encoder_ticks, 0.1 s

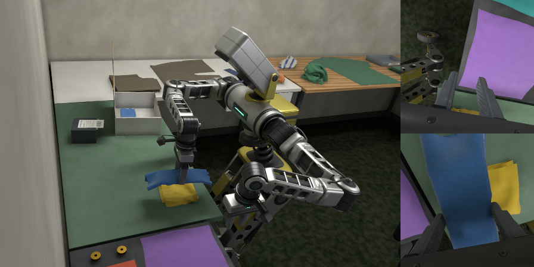R joints 95 -8 -90 77 -88 91 94, 398 123 136, 6 0 -100, -15 -99 0, 71. L joints 136 94 -123 109 -78 101 -72, 330 423 164, 0 -17 -98, 100 -1 0, 31. Torso joints 358. Base. Camera 790 1038 895, -38 -78 -50, -92 38 11
3133,1959,1029,2926,1046,3081,3115,71,3594,3115,654,3293,1156,3192,1234,31,358,0,0,2048

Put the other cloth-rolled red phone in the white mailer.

3149,2035,1042,3018,1065,3100,3188,66,3594,3115,654,3293,1156,3192,1234,31,358,0,0,2048
